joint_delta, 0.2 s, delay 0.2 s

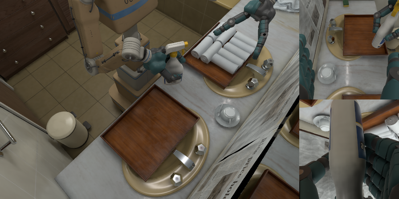R joints 10 20 131 49 -92 -105, 485 -133 1111, 50 56 -66, -73 69 4, 46, tips 0 -38 180, 43 34 184, 14 34 184, -14 34 184, -43 34 184. L joints 58 22 67 80 -102 33, 648 66 1257, 0 -82 -58, -100 0 0, 156, tips 0 97 180, 43 -93 183, 14 -93 183, -14 -93 183, -43 -93 183. Torso joints 648. Camera 793 -613 1886, -34 31 -89, 74 68 -4

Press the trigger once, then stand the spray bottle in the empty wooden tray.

R568406454497413419485t500529491i500487497m500487497r500486497l500487497 L482440564455510549500
